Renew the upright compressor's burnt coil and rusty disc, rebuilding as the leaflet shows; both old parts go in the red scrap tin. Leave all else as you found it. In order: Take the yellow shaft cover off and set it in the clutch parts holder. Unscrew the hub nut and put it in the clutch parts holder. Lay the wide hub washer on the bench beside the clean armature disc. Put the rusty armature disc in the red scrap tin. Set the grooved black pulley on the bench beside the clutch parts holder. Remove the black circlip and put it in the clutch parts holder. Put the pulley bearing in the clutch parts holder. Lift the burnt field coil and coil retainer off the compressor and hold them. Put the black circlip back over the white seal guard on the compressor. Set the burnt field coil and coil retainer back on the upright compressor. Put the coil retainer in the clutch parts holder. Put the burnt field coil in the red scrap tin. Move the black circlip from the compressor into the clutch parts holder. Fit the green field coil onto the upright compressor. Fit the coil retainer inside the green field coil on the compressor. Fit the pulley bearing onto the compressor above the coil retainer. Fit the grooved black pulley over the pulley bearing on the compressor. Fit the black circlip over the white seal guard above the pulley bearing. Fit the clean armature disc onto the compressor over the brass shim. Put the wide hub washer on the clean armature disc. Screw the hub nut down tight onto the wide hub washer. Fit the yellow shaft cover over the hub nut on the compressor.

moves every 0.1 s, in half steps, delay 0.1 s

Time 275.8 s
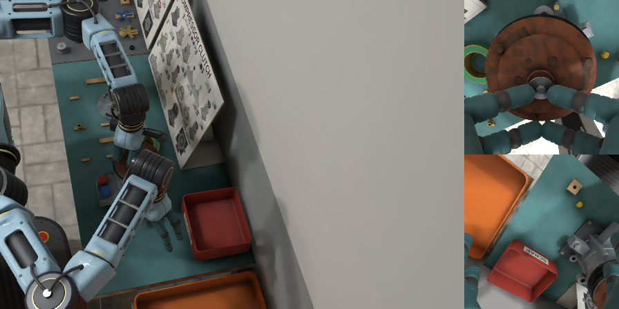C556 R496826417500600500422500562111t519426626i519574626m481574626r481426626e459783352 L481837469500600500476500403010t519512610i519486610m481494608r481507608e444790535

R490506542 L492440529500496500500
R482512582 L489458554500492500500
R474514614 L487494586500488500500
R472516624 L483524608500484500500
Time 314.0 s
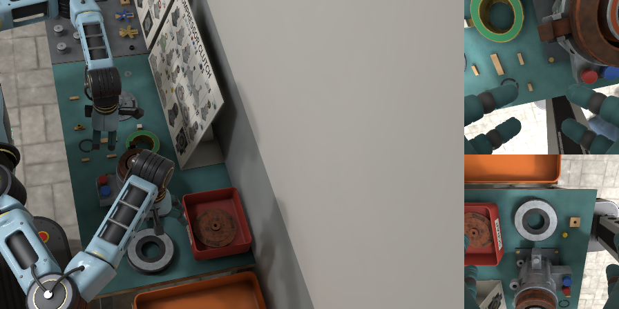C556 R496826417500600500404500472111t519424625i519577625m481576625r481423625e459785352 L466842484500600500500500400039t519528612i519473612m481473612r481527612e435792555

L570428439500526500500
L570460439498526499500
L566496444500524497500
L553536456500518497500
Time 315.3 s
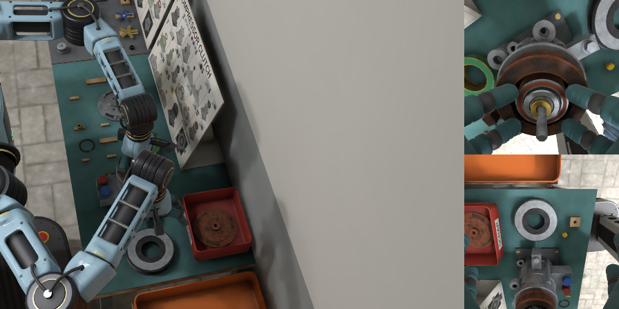C556 R496826417500600500404500472111t519424625i519577625m481576625r481423625e459784352 L486845468500600500476500403039t519528612i519473612m481473612r481527612e444791532

Rt500512506 L499514502
Rt500511505i500488505m500488505 Lt500497498i500503498m500502498r500498498
Rt500501501i500497502m500496502r500504502 L497506500500498500500t500497499i500503499m500503499r500497499
Rt500514504i500480505m500479505r500521504 Lt500497499i500504499m500504499r500496499
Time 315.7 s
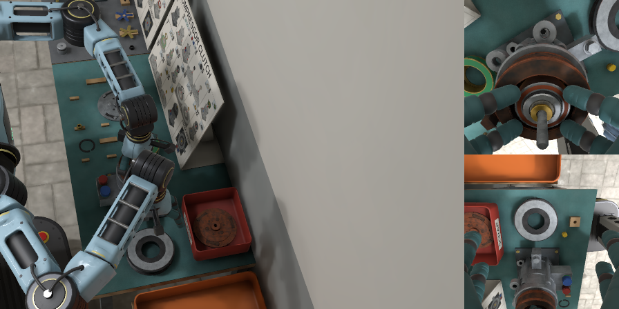C556 R496826417500600500404500472111t519434630i519566630m481566630r481435631e459784352 L486846468500600500476500403034t519525610i519475610m481475610r481525610e444791532

Rt500503500i500498500m500498500r500501500 L497504500500500500500t500496500i500505500m500505500r500496500
Rt500502500r500499499 Lt500501500i500501500m500505500r500495500
Lt500497498i500505497m500505497r500495497
Ri500504499m500504499 Lt500490493i500515490m500515490r500485490
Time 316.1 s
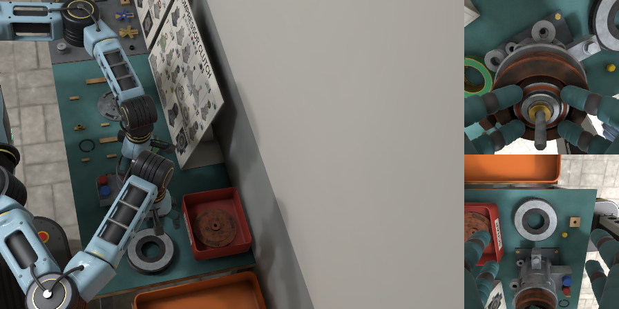C556 R496826417500600500404500472102t519440632i519559632m481558632r481442632e459784352 L486846467500600500476500403031t519523610i519477610m481477610r481523610e444792532

Lt500484488i500523482m500522482r500477482
Lt500482487i500525479m500524479r500475479
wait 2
L499502502
L499500502
L499496502
L499494502
L499486502
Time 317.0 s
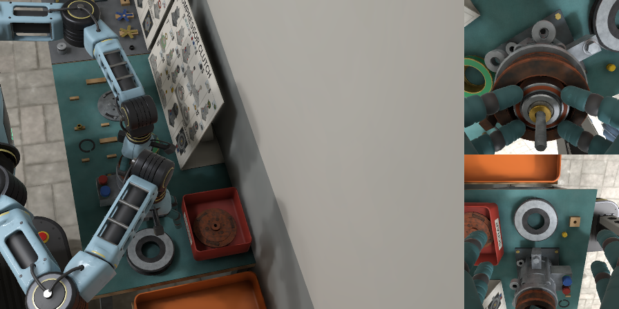C556 R496826417500600500404500472108t519438631i519563631m481562631r481438631e459784352 L486847467500600500476500403030t518523609i519477609m481477609r481523609e444792532

L496464502
L496436502
L497414500
L497400500
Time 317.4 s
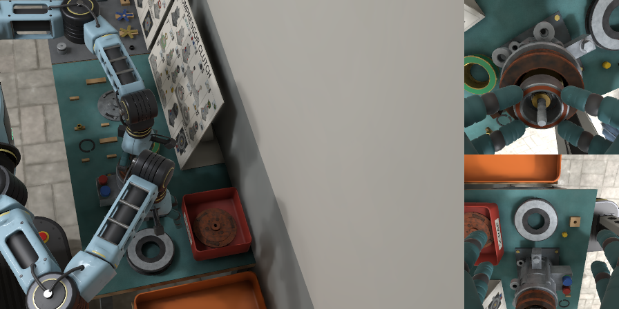C556 R497826417500600500404500472108t519438631i519563631m481562631r481438631e459784352 L486840468500600500476500403030t518523609i519477609m481477609r481523609e444789532

L495394504
R495500507 L490398510
R489510544 L481420528500494500500
R482522582 L468450549500490500500e484466547
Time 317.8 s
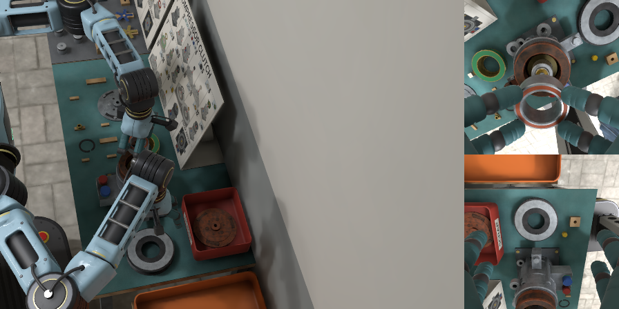C556 R496826418500600500404500472108t519438631i519563631m481562631r481438631e459784352 L485822468500600499476500403030t518523609i519477609m481477609r481523609e444781532

R475530612 L454492573500484500500e477482574
R473532623 L444528590502480501500
R472534624 L439552599502478501500
R473534623 L437564597500478503500
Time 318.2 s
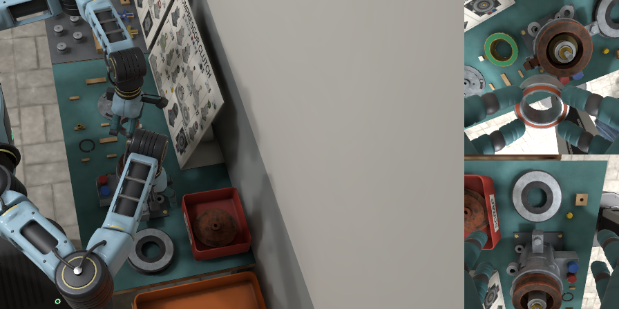C556 R493831436500600499404499472108t519438631i519563631m481562631r481438631e469781362 L478821481501600500486500401030t518523609i519477609m481477609r481523609e440777544

R471534621e566490602 L435568596500478503500
R473534620e558492606 L435572596500480503500
R474538607e546498598 L436572595500480503500
R479540590 L436574595500480503500
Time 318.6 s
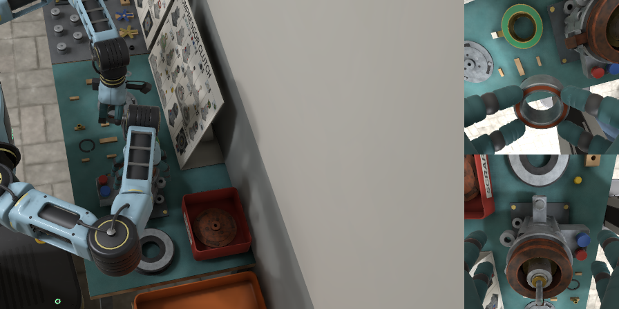C556 R488838457499600499404499472108t519438631i519563631m481562631r481438631e481779379 L467833497501600500499500400030t518523609i519477609m481477609r481523609e430783562

R485544560 L436572595502478501500
R490542535 L438574593502478501500
R494530513 L438572593502478501500
L439572591502480501500
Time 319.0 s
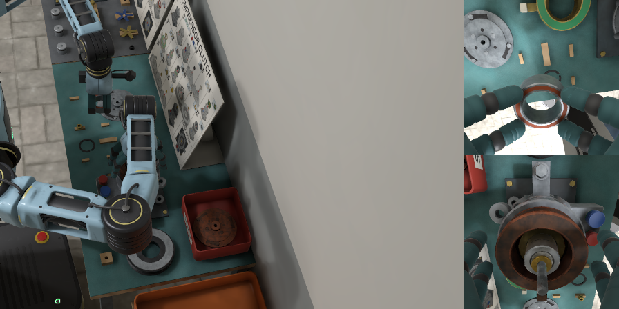C556 R486846468499600499404499472108t519438631i519563631m481562631r481438631e486781392 L455848516500600500514500401030t518523609i519477609m481477609r481523609e411791579

R498504499 L440570590502480501500
L442572586500482500500
L452578572500484500500
L464586555502488501500
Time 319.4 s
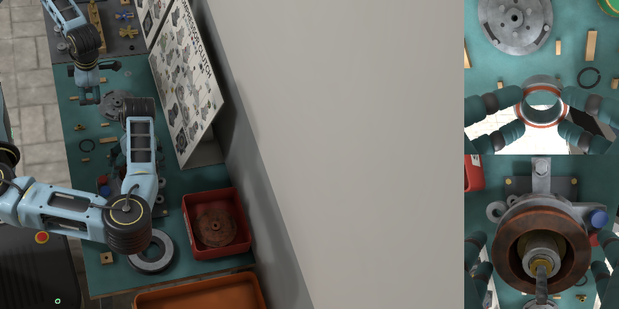C556 R486846468500600500404500472108t519438631i519563631m481562631r481438631e486782392 L446859530500600500524499403030t518523609i519477609m481477609r481523609e396794584

L478590531
L490588515
L496578502
L497562498
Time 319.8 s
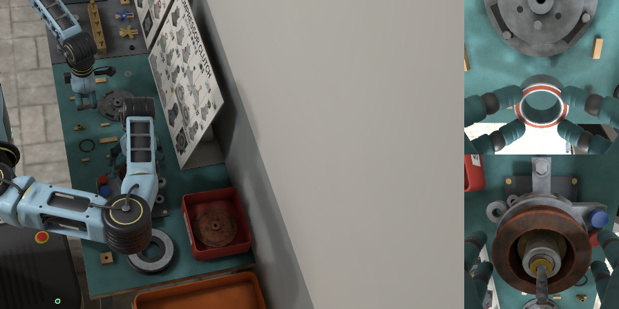C556 R486846468500600500404500472108t519438631i519563631m481562631r481438631e486782392 L442875536499600500528500404030t518523609i519477609m481477609r481523609e388799586

L498536496
hold
L500502497
hold
